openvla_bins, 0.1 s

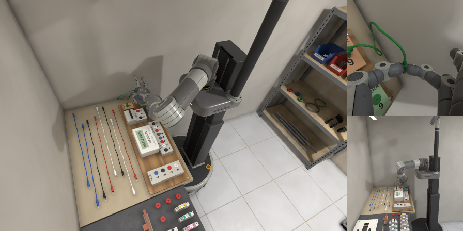R -272 -175 1354, -56 -35 75, 33 -92 -18, 4, tips 0 -15 159, 30 95 176, 0 12 161, -30 95 176. Base. Camera 1952, 11 -64 -76

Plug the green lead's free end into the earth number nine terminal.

134 129 130 109 118 156 0 128 128 128 128 128 128 128 128 128 128 128 128 128 128 128
